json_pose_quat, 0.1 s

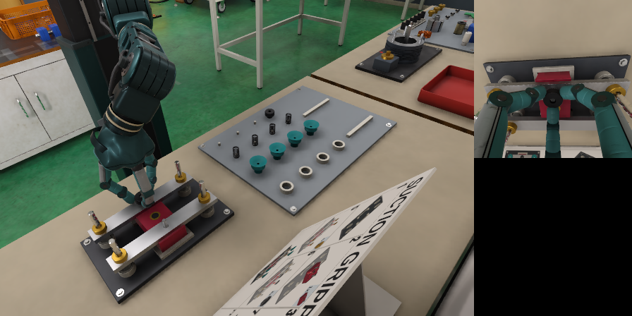R 447 -272 921, 7 -6 -100, 62 78 0, 23, tips 0 -20 152, 17 10 152, -17 10 152. Base. Camera 869 -424 1350, -53 53 -66, 74 67 -6
{"arm": {"position": [0.447, -0.272, 0.921], "rotation": [0.044, 0.330, 0.943, -0.015], "gripper": 0.023, "thumb": [0.000, -0.020, 0.152], "index": [0.017, 0.010, 0.152], "middle": [-0.017, 0.010, 0.152]}, "base": [0.000, 0.000, 0.000]}

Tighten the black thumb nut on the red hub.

{"arm": {"position": [0.447, -0.272, 0.922], "rotation": [0.043, 0.531, 0.846, -0.003], "gripper": 0.008, "thumb": [0.000, -0.013, 0.149], "index": [0.008, 0.005, 0.148], "middle": [-0.008, 0.005, 0.148]}}
